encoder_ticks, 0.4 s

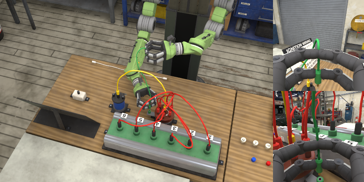R joints 1 -6 31 48 122 -51 -11, 640 -42 927, 77 64 0, 64 -77 -2, 0, tips 18 -5 130, 18 5 131, -18 11 129, -18 -10 129. L joints -13 -19 52 86 88 -68 54, 531 -107 1192, 42 -91 -1, -91 -42 0, 0, tips 18 5 130, 18 -5 130, -18 -10 129, -18 10 128. Torso joints 771. Base. Camera 1534 191 2252, -58 -20 -79, -30 95 -2
2058,1978,2398,2599,3437,1469,1924,0,18,-5,130,18,5,131,-18,11,129,-18,-10,129,1904,1832,2639,3029,3045,1275,2663,0,18,5,130,18,-5,130,-18,-10,129,-18,10,128,771,0,0,2048

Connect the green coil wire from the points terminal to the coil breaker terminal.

2060,1998,2375,2582,3453,1458,1903,0,19,20,106,18,-31,91,-18,-25,95,-18,26,95,1904,1832,2639,3030,3045,1275,2663,0,18,-19,107,18,30,92,-18,25,96,-18,-25,96,771,0,0,2048
